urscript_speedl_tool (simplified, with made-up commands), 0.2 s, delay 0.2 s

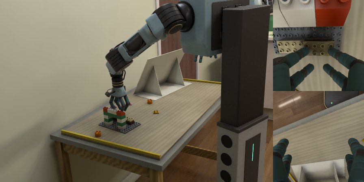R 373 417 1736, 0 100 0, -80 0 -60, 112, tips 19 -66 131, 19 66 131, -19 66 131, -19 -66 131. L -131 628 1547, 1 100 -1, -75 1 66, 35, tips 19 26 130, 19 -25 131, -19 -17 129, -19 17 129. Base. Camera 1465, -2 32 95, 100 7 0

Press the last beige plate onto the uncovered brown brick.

right: speedl(in_tool([0.000, 0.000, 0.000, 0.00, 0.00, 0.00]), a=5)
right: rq_move(0)
right: set_thumb([0.000, 0.000, 0.000])
right: set_index([0.000, 0.000, 0.000])
right: set_middle([0.000, 0.000, 0.000])
right: set_ring([0.000, 0.000, 0.000])
left: speedl(in_tool([0.001, -0.002, 0.001, 0.00, 0.00, 0.00]), a=5)
left: rq_move(210)
left: set_thumb([0.000, -0.005, -0.003])
left: set_index([0.000, -0.002, -0.002])
left: set_middle([0.000, -0.003, -0.001])
left: set_ring([0.000, 0.002, -0.001])
set_base([0.000, 0.000, 0.00])
